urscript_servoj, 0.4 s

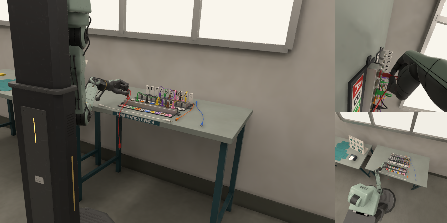R joints -22 2 112 -64 -62 -11, 626 -10 942, 35 -86 -37, 94 29 20, 0, tips 20 46 127, 25 65 129, 8 53 79, -13 50 71. Torso joints 609. Base. Camera -963 -837 1400, 90 31 -31, 34 -94 7
servoj([-0.3897, 0.0325, 1.9481, -1.1097, -1.0873, -0.1870])
rq_move(255)
set_thumb([0.020, 0.046, 0.127])
set_index([0.025, 0.065, 0.129])
set_middle([0.008, 0.053, 0.079])
set_ring([-0.013, 0.050, 0.071])
set_torso([0.609])
set_base([0.000, 0.000, 0.0000])

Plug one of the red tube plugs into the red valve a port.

servoj([-0.3875, 0.0217, 1.9160, -1.1227, -1.0731, -0.1558])
rq_move(254)
set_thumb([0.025, 0.065, 0.115])
set_index([0.029, 0.046, 0.117])
set_middle([0.008, 0.053, 0.077])
set_ring([-0.013, 0.051, 0.068])
set_torso([0.608])
